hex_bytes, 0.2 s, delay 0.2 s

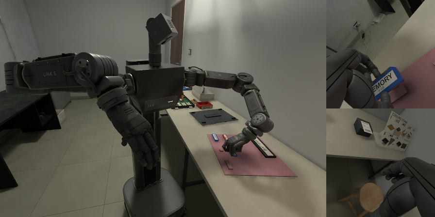R -54 232 278, 0 100 0, 82 0 -57, 81, tips 13 -10 103, 18 89 104, 3 90 105, -11 90 102, -24 88 86. L 345 497 585, 0 100 0, 100 0 2, 16, tips 14 -18 91, 15 -57 91, 5 -37 57, -8 -34 51, -18 -34 47. Base. Camera 572, 0 41 91, 100 -1 0

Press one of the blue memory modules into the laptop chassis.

8087FE7FC800800800000800800800800800800800800800800800800800800800800800800800800800D618008008008008008008008008008008008008008008007967D3909
